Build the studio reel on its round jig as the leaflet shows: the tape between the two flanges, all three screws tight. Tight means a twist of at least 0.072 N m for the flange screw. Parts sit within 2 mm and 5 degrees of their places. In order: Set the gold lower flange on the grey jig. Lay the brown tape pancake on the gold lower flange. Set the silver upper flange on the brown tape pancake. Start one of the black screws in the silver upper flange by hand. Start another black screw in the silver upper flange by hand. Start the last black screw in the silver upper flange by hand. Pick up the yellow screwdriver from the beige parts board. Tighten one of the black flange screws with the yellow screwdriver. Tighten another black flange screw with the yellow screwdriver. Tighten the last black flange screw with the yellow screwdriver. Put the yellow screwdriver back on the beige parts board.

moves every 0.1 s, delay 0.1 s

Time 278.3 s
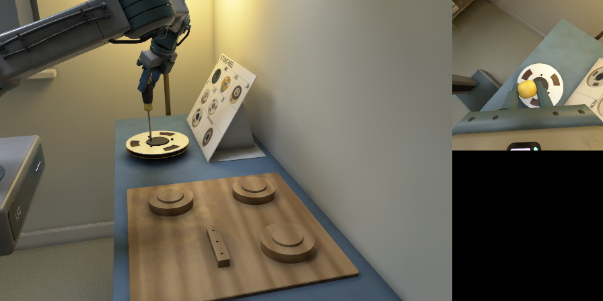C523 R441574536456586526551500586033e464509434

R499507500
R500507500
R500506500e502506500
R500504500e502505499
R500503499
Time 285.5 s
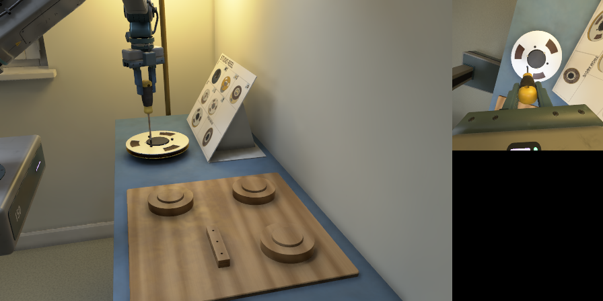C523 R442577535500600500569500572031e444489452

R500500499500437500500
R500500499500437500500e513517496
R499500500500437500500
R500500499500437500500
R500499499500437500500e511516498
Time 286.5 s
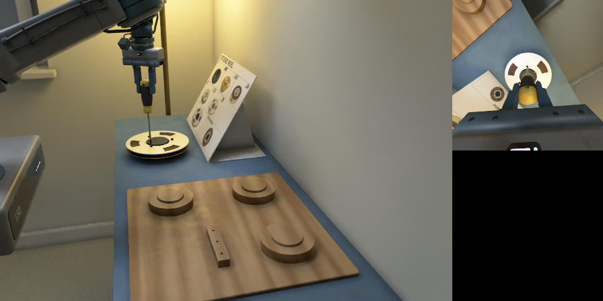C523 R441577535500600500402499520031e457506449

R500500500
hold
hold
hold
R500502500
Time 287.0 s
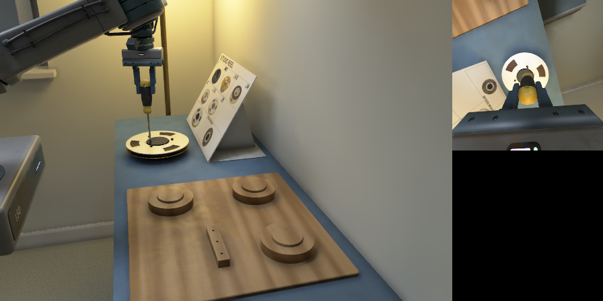C523 R441577535499600500400499501031e457507449

R501504500
R500506499500501500500
R500505499500505500500e501503501
R499504500500516500500e500502501
R500504500500528500500e499499501
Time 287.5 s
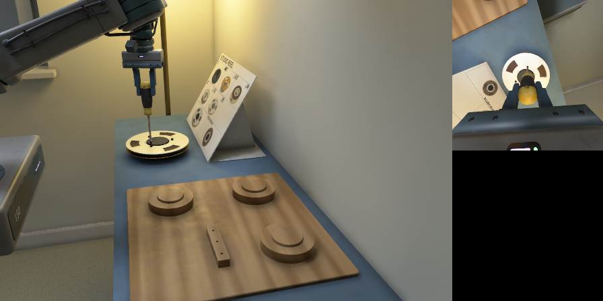C523 R441578535500600500401500510031e457507449

R500504500500543501500
R500504500500555501500
R500504500500562500500e492486502
R499504501500564500500e492487503
R499504500500564500500e491487503
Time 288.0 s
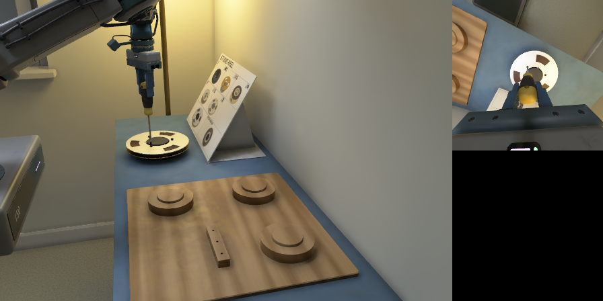C523 R441578535500600500447500585031e454501450

R500504500500564500500e490486503
R500504501500564500500
R500504501500564500500
R500504501500564500500
R500504500501563500500e488486503
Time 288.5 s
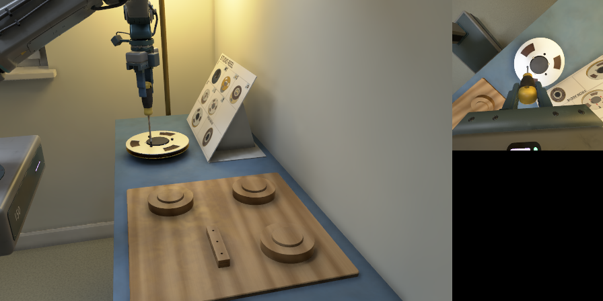C523 R441578535500600500542500591031e449495451

R500504500501563500500e488488504
R501504500501564500500e487488505
R501504501500564501500
R500504501500564500500
R500504500500564500500
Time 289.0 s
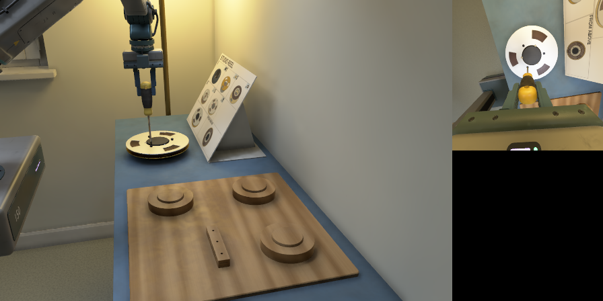C523 R442578535500600500600500505031e442488453

R500504500501564500500e485488506
R501504500501563500500e486490506
R500504500500563500500e485491507
R500504500500564500500
R500504500501564500500
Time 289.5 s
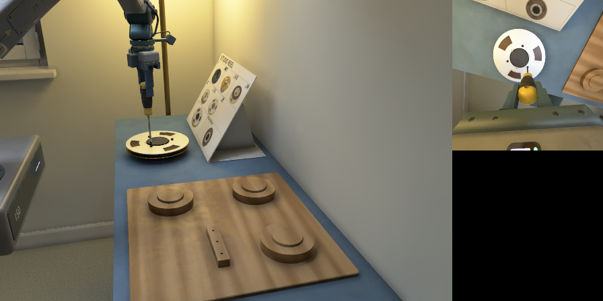C523 R442578535500600499550499413031e434482456

R500504500501564500500
R500504500501564500500
R500504500500563500500
R500504500501563500500e485496507
R499504500501564500500
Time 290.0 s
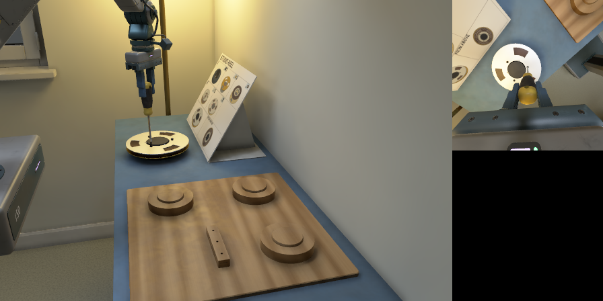C523 R442578535500600499446500416031e424477460

R499504500501564500500
R499504500501564500500
R499504500500559501500e479497511
R500502500500535501500e484498508
R499500501500510500500
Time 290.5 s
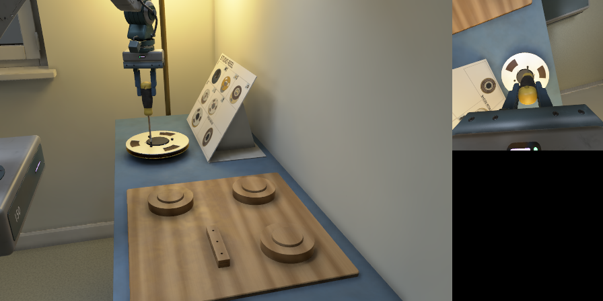C523 R442578535500600500400500505031e415475464

R499498501500496500500
R500496500500492500500
R500495500501478500500
R500497500500461500500
R500499500500447500500
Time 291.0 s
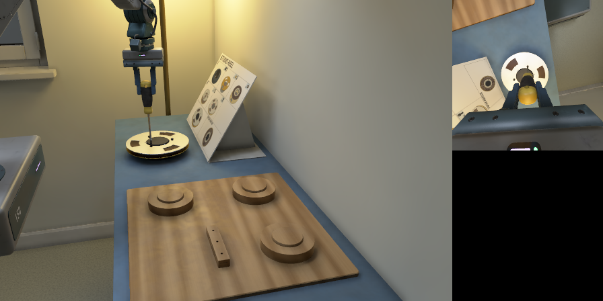C523 R442577535500600500403500477031e415474463

R501500500500441500500e519504492
R500500500500438500500
R500500500500437500500
R500500500499437500500
R500500500499437500500e519507493
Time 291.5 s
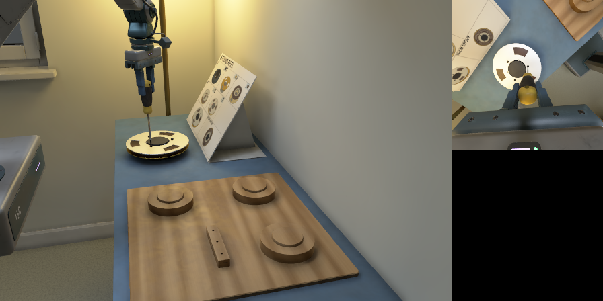C523 R442577535500600500463500407031e422476460

R500499500500437500500
R500500500500437500500
R500500500500437500500
R499500500500437500500e518510493
R500500499500437500500
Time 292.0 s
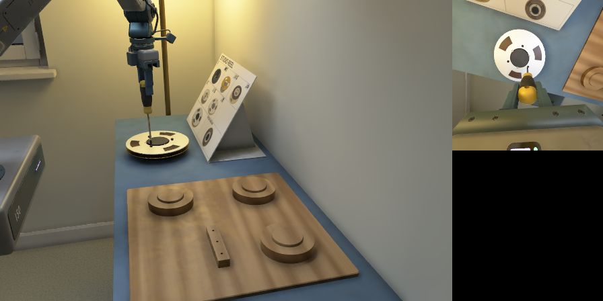C523 R442577535500600500566500425031e431479457

R500500499500437500500
R499500500499437499500e518513494
R499499500499437499500
R500500500500437500500
R500500499500437500500
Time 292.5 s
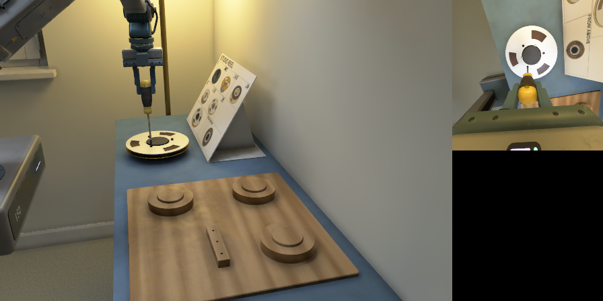C523 R442577535500600500597500525031e440485454

R499500499500437500500e516515494
R499499500500437500500
R500500499499437500500
R500500499500437500500e514516496
R500500500500437500500
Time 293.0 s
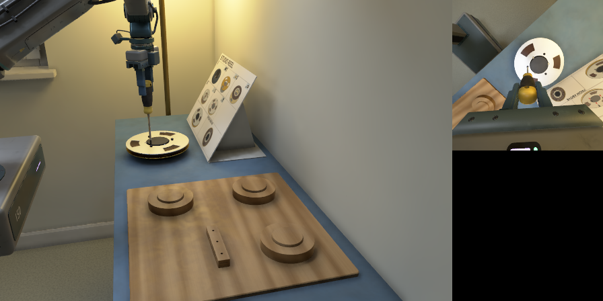C523 R441577535500600500522500598031e447492451

R500500500500437500500
R500500499500437500500e512517498
R500500499500437500500
R501500499500437500500
R500499500500439500500e512522499
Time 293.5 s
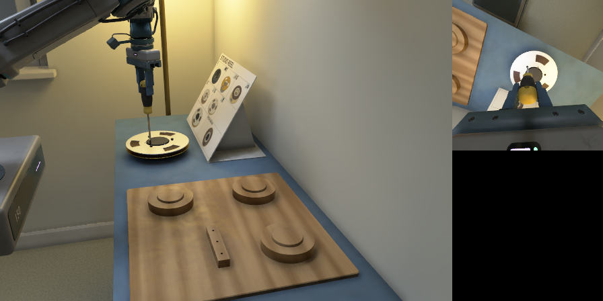C523 R442577535500600500423500564031e453501450

R499499500500449500500
R501500500500462500500
R501500500500479500500
hold
hold
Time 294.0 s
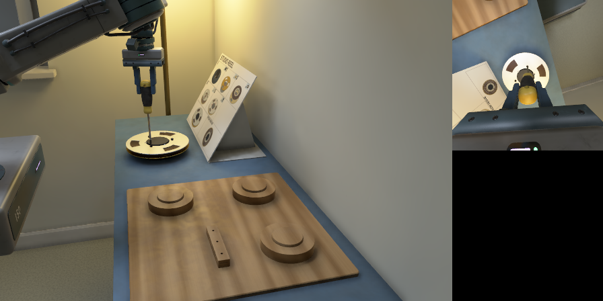C523 R442577535499600500400499502031e457507449

hold
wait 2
R500502499
R500504499
R500505499500501500500
R500505500500505500500
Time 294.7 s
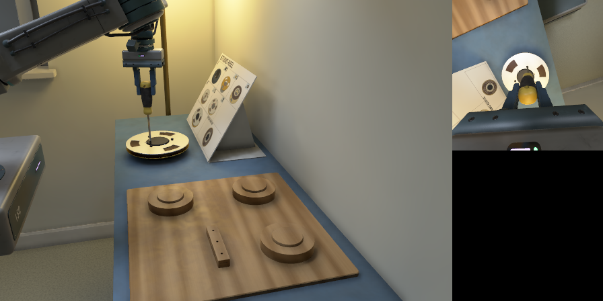C523 R442578535499600500400499502031e457508449

R499504500500515500500e500502501
R500504500500528500500e499499501
R500504500500543501500e497494501
R500504500500555501500e494489501
R499504500500562500500e492486502
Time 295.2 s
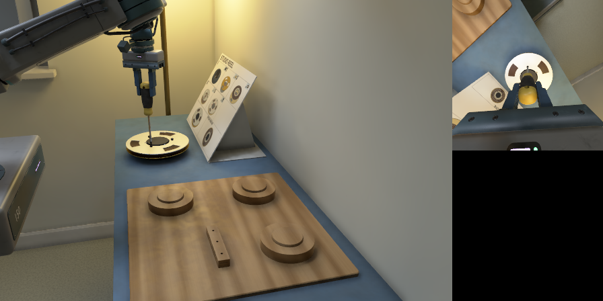C523 R442578535500600500407500537031e456506449

R499504500500564500500e491485502
R499504500500564500500e491486503
R500504500500563500500
R500504500500563501500
R500504501500563501500
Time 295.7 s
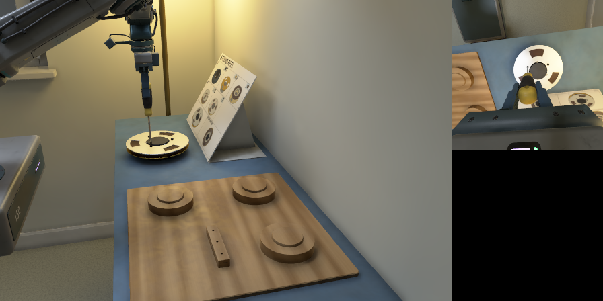C523 R441578535500600500489500599031e452498450

R499504501500564500500e488486505
R499504501500564500500e488487505
R500504500500563500500e487487505
R501504500500563500500e486487506
R500504501500564500500e485487506
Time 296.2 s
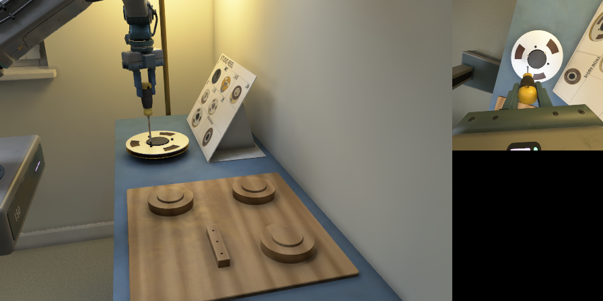C523 R441578535500600500583500556031e445491452

R500504501500564500500
R500504500500563500500
R500504500501563500500
R500504500501564500500e484490506
R501504500500564501500
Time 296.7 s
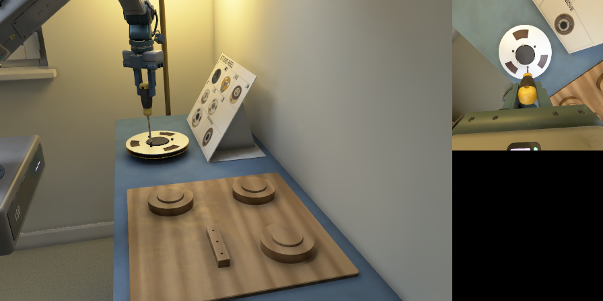C523 R442578535501600500588499452031e437483455

R501504500500563501500
R500504500500563500500
R499504500500563500500
R500504500500564500500e484493508
R500504500500564500500e485494507
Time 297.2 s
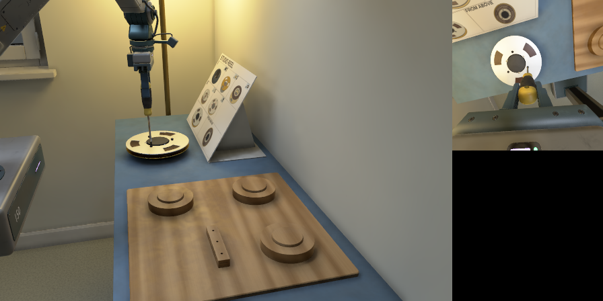C523 R442578535500600500487500401031e427478459

R500504500501564500500
R499504499501563500500
R499504500501563500500
R499504500500563500500
R500504500500559501500
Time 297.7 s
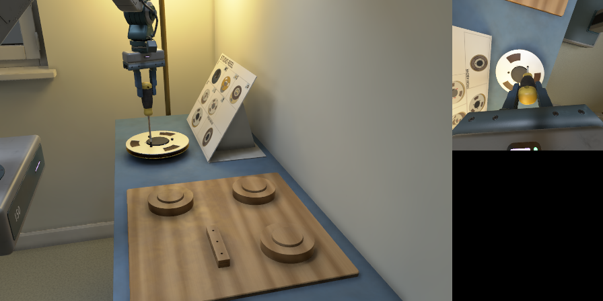C523 R442578535500600500410500456031e419475462

R500502500500536501500e485498508
R499500500500510500500
R499498501500496500500
R499496500500491500500
R500495500500478500500
